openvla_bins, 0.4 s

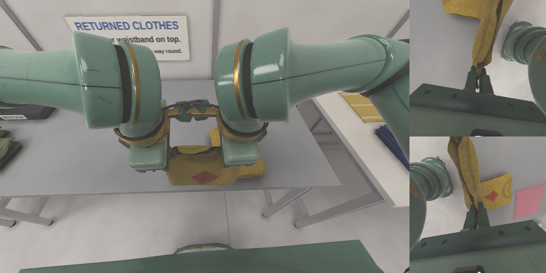R 49 28 342, -1 39 92, -7 -92 38, 5. L -85 36 337, -1 40 92, 7 92 -40, 8. Base. Head -4 52. Camera 585, 0 -61 -79

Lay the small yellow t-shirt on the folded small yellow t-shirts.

128 128 128 128 128 128 0 128 128 128 128 128 128 9 151 52 129 128 128
